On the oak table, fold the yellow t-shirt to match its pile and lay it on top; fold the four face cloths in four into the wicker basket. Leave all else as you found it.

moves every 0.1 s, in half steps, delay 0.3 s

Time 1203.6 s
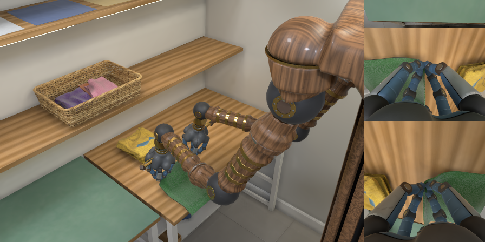C533 R504776600484597516500516401001t500490679i513504680m502511681r490499681e606699537 L463776558484597516401484496001t500510681i511499680m501489682r490502681e527699456

R520488484508500508500 L522488482506500508500
R522488482510500510500 L522488482508500510500
R524490480510500510500 L522490480510500510500
R524492478510500510500 L524490478510500510500
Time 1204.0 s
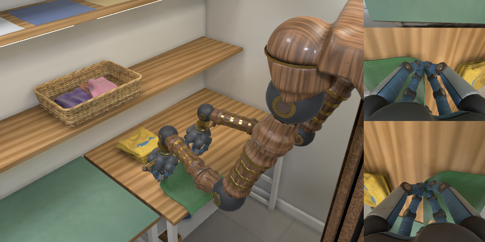C533 R506775598479596520500520402001t500490679i513504680m502511681r490499681e611701533 L465774555480596519402480496001t500510681i511499680m501489682r490502681e531701452

R526492478512500512500 L524490476510500510500
R528494476512500512500 L528494476512500512500
R530494474512500514500 L530494474512500512500
R532496472514500514500 L530496470514502512500
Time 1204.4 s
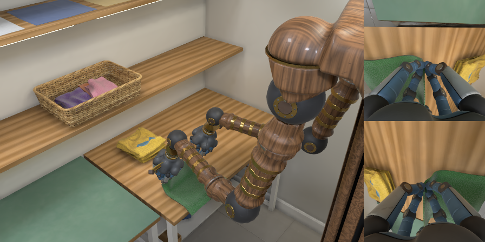C533 R511772594472592527498527404001t500490679i513504680m502511681r490499681e621705526 L470772551473593526404474494001t500510681i511499680m501489682r490502681e541706444

R534498470516502514500 L532498470514502512500
R534502470514502514500 L532502470514500512500
R534506470514500514500 L532504470514500512500
R534510470514498514500 L532508468512500512500
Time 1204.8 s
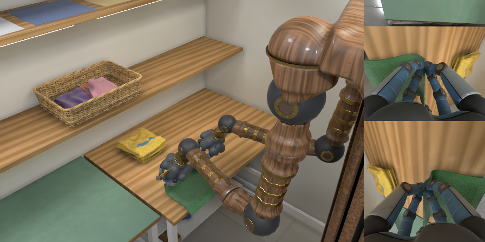C533 R517771588463586536494536407001t500490679i513504680m502511681r490499681e634708516 L476771546466587535406467492001t500510681i511499680m501489682r490502681e554709434

R534512470514498514500 L534512468512502514500
R534514472514498514500 L534516470512504514500
R532518472514498514500 L534518470510506512500
R532520472512498514500e544490458 L530518472508506512500e552490468
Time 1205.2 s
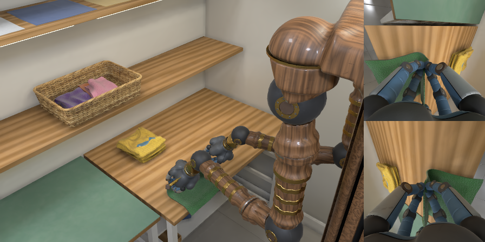C533 R524773582454577544491545411001t500490679i513504680m502511681r490499681e648709506 L483772539459580543409459489001t500510681i510499680m501489682r490502681e568709423

R532522472512496512500e538490458 L530520472508504512500
R530524474512498512500 L530522474510504510500
R528524474510498512500i454496462 L528522474510504510500
R528522476510498510500 L526522476508504508500
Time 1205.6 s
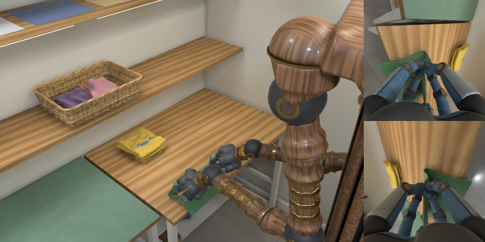C533 R531776576446568550487551415001t500490679i513504680m502511681r490499681e659707497 L490776534454573551413452489001t500510681i510499680m501489682r490502681e580707415

R526522480508498508500 L524522478508504508500
R524520480508498508500 L520520480508502508500
R520518482508500508500 L520518480506502506500
R520516484506500506500 L518516482506502504500
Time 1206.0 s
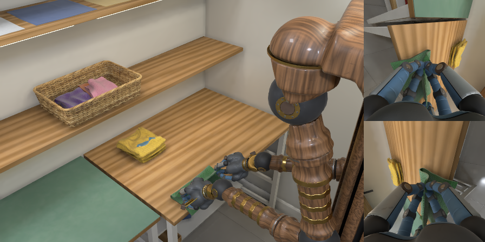C533 R536781571440560553485557419001t500490679i513504680m502511681r490499681e665705489 L496781529451566557416447488001t500510681i510499680m501489682r489502681e588705408

R516514486504498506500 L516514484506502504500
R510508492 L508506492
L504502498
R502498500
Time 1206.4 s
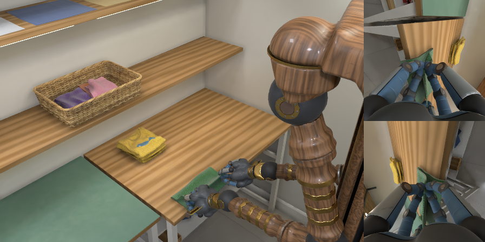C533 R540785567437554555482559422001t500490679i513504680m502511681r490499681e667703482 L500785525449561560418444487001t500510681i510499680m501489682r489502681e592703405

hold
hold
hold
L502498500
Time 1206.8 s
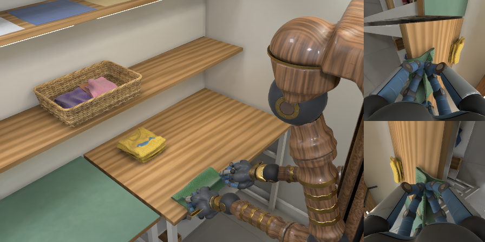C533 R541786567436553555482560422001t500490679i513504680m502511681r490499681e667703481 L500786525449560561418444487001t500510681i510499680m501489682r489502681e593703404

R502498502
L500498500
hold
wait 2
R504500498 L502500498
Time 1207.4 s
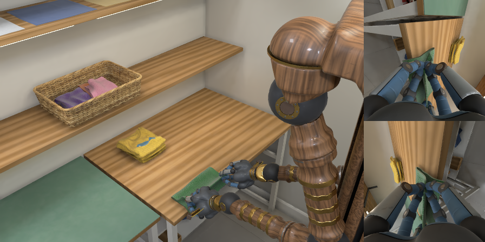C533 R541786567436553555482560422001t500490679i513504680m502511681r490499681e667703481 L500785525449560561418444487001t500510681i510499680m501489682r489502681e593703404

R506502496502500502500 L504502496502502502500
R508504494504498504500 L504504496504502504500
R508504492 L504504494506502504500
R508504492502498504500 L504504494504502504500
R508504494504496504500 L506504494504504504500
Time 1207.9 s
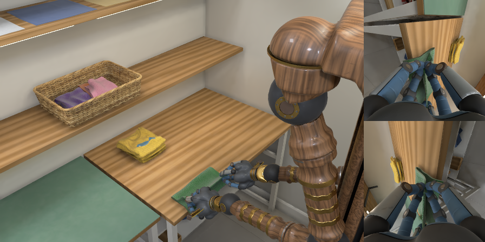C533 R542786567435552555482560422001t500490679i513504680m502511681r490499681e667703480 L501786525449559562419443487001t500510681i510499680m501489682r489502681e592703404

R508504494 L504504496
R506502496502498502500 L504502496504502502500
R504500498
L502500498
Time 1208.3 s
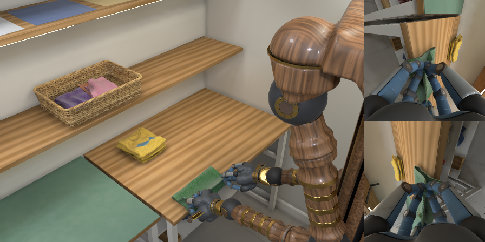C533 R543787565433549555482561423001t500490679i513504680m502511681r490499681e667702477 L501787524448556565420441487001t500510681i510499680m501489682r489502681e592702402

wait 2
Rt500532476i455496462m498451458r546501460 Lt500465473i455501461m499549458r548498459
Rt500522484i466496474m498463471r533501473 Lt500477483i467501473m499537471r536498472
Rt500501495i490496491m498491490r506501491 Lt500496493i492501491m499508491r509498490
Rt500485501i508496499m498510497r486501499 Lt500513499i511500498m499485499r488498498
Rt500486501i511496500m498513498r486502499 Lt500514499i514500500m498485498r486498498
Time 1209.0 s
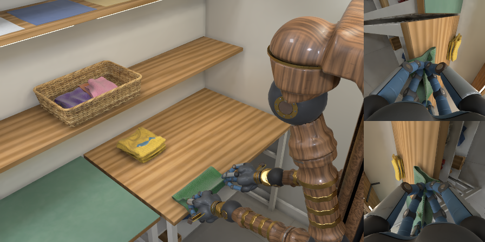C533 R544788565432549555482562423001t500490679i513504680m502511681r490499681e667702476 L502787524448555566420441487001t500510681i510499680m501489682r489502681e592702401

Rt500486502i511497501m497514500r486503500 Lt500515501i516501502m498486499r486497500
Rt500495500i507499501m499509501r493501500 Lt500505500i508500502m499494499r492499501
Rt500500499i502500500m500502500r498500500 Li502500501m500499500r498500501
Ri499500500m500499500r501499500 Lt500498500
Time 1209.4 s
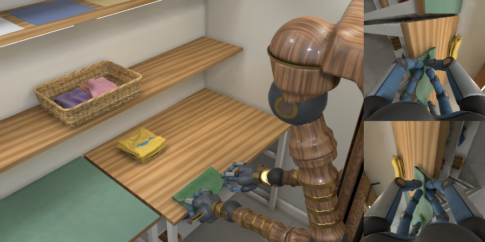C533 R544788565432549555482562423023t500477679i521500678m501520678r479500679e667702476 L502787524448555566420441487024t500522679i520500678m500478679r480500678e592702401

Rt500502500 Lr502500500
Rr501500500 Lm500501500
Lr501500500
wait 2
R502498498 L502498496
R508498494 L506496484
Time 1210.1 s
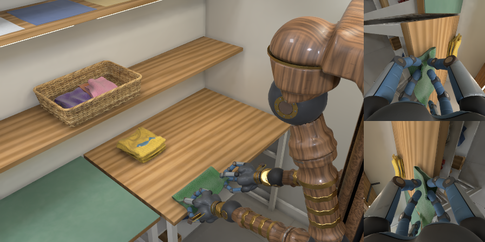C533 R544788565432549555482562423028t500476679i524500679m500524678r476500678e667702476 L502787524448555566420441487028t500524679i524500679m500476679r476500679e592702401

R516498488 L514494472500502498500
R520498484 L518492466500502496500
R522498482498498502500 L518490464500500494500
R522496484 L514488466500498492500
R522496484498500502500 L512486472500496488500e508488474
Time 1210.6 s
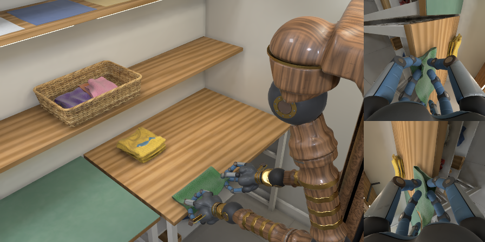C533 R545787564432549555482562423028t500476679i524500679m500524678r476500678e668701475 L503787520449555566420442487028t500524679i524500679m500476679r476500679e592701398

R522498484498502502500 L510484482500492484500
R520500484498502504500 L506482490502490480500
R518498486498500504500 L502482496502486474500
R516498488496502504500 L498480504502484472500
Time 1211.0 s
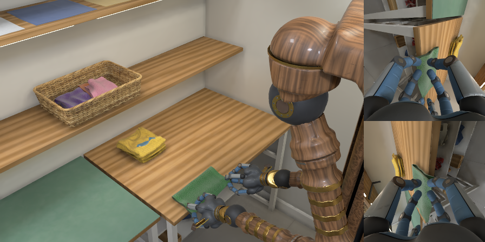C533 R550787560431549554482560422028t500476679i524500679m500524678r476500678e673699473 L506784513452559566416447486028t500524679i524500679m500476679r476500679e593699390

R514498490494504506500 L496476512502482472500
R510500492492504508500 L496476516500482474500
R508502494492504510500 L496478518500482476500
R506502496492506510500 L494478518500482478500
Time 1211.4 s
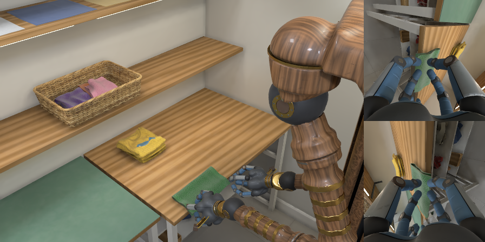C533 R554787557430548553480558421028t500476679i524500679m500524678r476500678e675697469 L507781512457566562410464476028t500524679i524500679m500476679r476500679e595698390

R504500496490506510500 L494478516500482478500
R500500498488506510500 L498480516500482478500
R498500500488506510500 L498480516500482480500
R498500502488508510500 L500480514498482480500
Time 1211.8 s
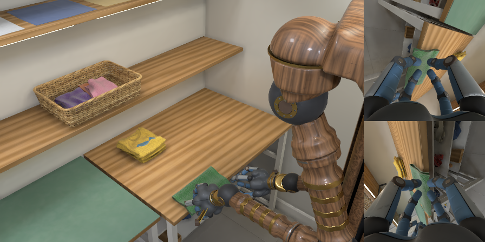C533 R556787555429546553473552419028t500476679i524500679m500524678r476500678e675696467 L506776516462573556409481463028t500524679i524500679m500476679r476500679e596700397

R496502502488508512500 L500482512498484480500e476512516
R496502502486508512500 L500484512498484482500e470512514
R496502502486508510500 L502486512498484484500
R496500502488508510500 L500484510498484484500
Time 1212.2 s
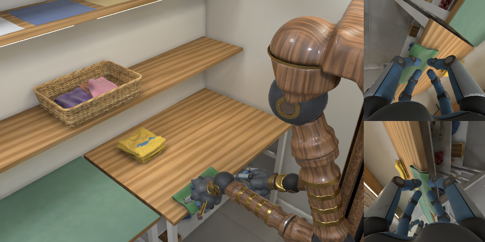C533 R555787556428546553465541416028t500476679i524500679m500524678r476500678e675696467 L506772519467579551413495451028t500524679i524500679m500476679r476500679e595702403

R496502502488508510500 L500486510498486486500
R496500502488508510500 L502488510498488488500
R496500502490506510500 L502490508496490488500
R496500502492506508500 L500492504496490490500
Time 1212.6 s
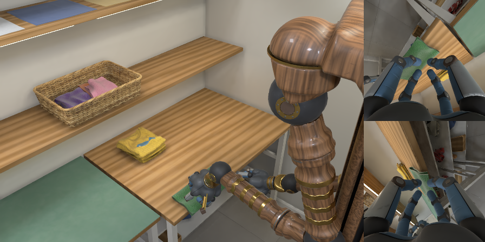C533 R554787556428545553456529415028t500476679i524500679m500524678r476500678e674697468 L506769521471584546420505440028t500524679i524500679m500476679r476500679e590704407

L500494502
hold
hold
hold
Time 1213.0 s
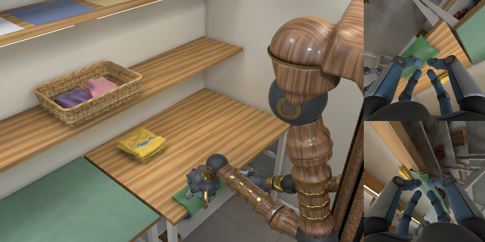C533 R553788557427544553450519416028t500476679i524500679m500524678r476500678e673697468 L506767523475587541426510433028t500524679i524500679m500476679r476500679e587705411

hold
R500500500498500502500t500494500i506500500m500506500r494500500 L502498506500494496500t500506500i506500500m500494500r494500500
R500500500496502504500t500489500i512500500m500511500r489500500 L504498514500488492500t500510500i510500500m500490500r490500500
R500502500496502504500t500484500i516500500m500516500r484500500 L504498518498486490500i509500500
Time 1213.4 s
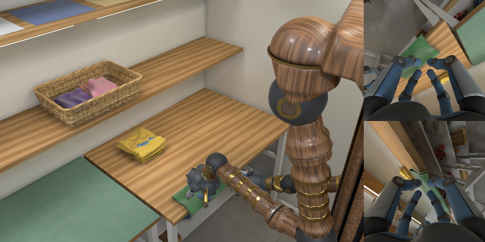C533 R553788557428544553450519416028t500476679i524500679m500524678r476500678e672697468 L506766523475588541427511433028t500524679i524500679m500476679r476500679e587705411

R502502500496502504500t500487500i514500501m500514501r486500501 L502498518498486490500
R502502500494502506500 L502496518498484490500
R500502498494504506500i504500500 L504496520498482490500
R500502498494504506500 L504498522498480490500
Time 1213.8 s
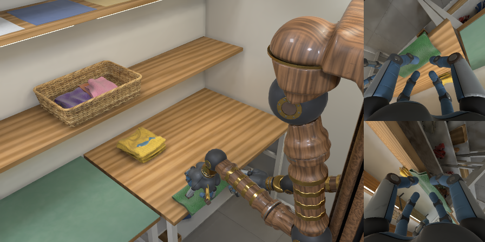C533 R553788557427544553448515416053t500463679i536500679m500536678r464500678e673698469 L507766526477589538434514427046t500533679i533500679m500467678r468500679e584706414

R502502498494504506500 L504498522496480488500
R502502498494504506500 L504496524496480486500
R500502498494504506500 L504496526498478486500
R500502498494504506500 L504498526498476486500
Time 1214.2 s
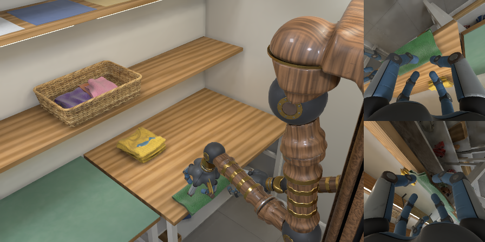C533 R553789557427543553445509417064t500458679i542500679m500542679r458500679e672698469 L507766530479592534446518417048t500534679i534500679m500466679r466500679e579707418

R502502498494504506500 L506498526496476484500
R502502498492504508500 L504496528496476484500
R500502498492504508500 L506498530498476484500
R500502498492504508500 L506498530498474484500
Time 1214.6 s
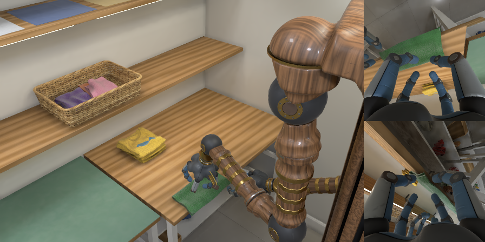C533 R553790557426542553442502418064t500458679i542500679m500542679r458500679e671698469 L508766536483595528464520409048t500534679i534500679m500466679r466500679e570709424

R502504498492504508500 L506498530496472482500
R502504498492504508500 L504498530496472482500
R500504498492504508500 L504500532498472482500
R500502500492504508500 L506500532498472482500
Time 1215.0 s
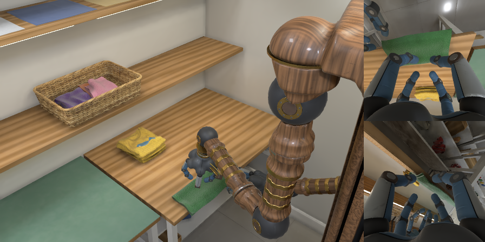C533 R553790557425541553440494420064t500458679i542500679m500542679r458500679e671698470 L510766543490597522486521403048t500534679i534500679m500466679r466500679e560709431

R500502500492506510500 L506500530496472482500
R500504498490506510500 L506500530496470482500
R502504498490504508500 L506502530498470480500
R502502498492504508500 L506504530498470480500
